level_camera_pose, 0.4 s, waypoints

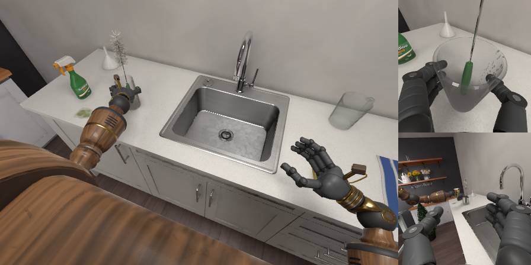R 267 475 295, -74 -18 65, 64 11 76, 84, tips 0 -52 145, 23 50 147, 0 50 147, -23 50 147. L -352 622 764, -21 41 89, 97 0 22, 79, tips 0 52 145, 23 -41 147, 0 -45 147, -23 -45 147. Camera 724, 0 78 63, 100 0 0
R567619324426482565564511576084t500500500i500500500m500500500r500500500 L412656441479541589597500522079t500500500i500500500m500500500r500500500

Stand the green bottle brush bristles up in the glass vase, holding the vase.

R567619324426482565564511576085 L412655441479541589597500522099t500511500i500482500m500486500r500487500
